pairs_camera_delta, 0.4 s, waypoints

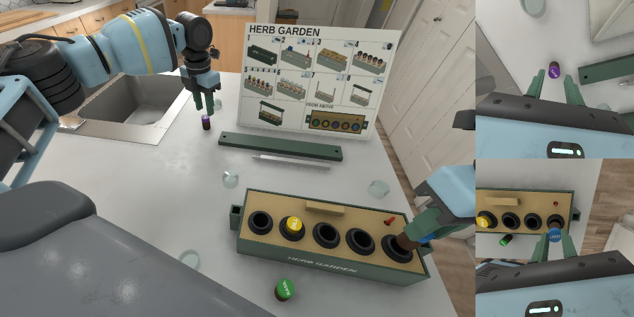R 269 102 290, -2 67 74, 100 -4 6, 24. L -101 -154 626, 1 68 74, 77 46 -44, 38. Base. Head 26 47. Camera 1342, 0 -68 -73

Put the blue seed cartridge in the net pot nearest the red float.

R: position x=+2 y=+8 z=+9 rotation rx=+0.5 ry=+0.4 rz=-0.3 grip=-24 | L: position x=-1 y=+3 z=+2 rotation rx=+0.0 ry=-0.2 rz=-0.2 grip=+11 | base forward=+0 left=+0 turn_left=+0.0 | head pan=-0.1 tilt=-0.1
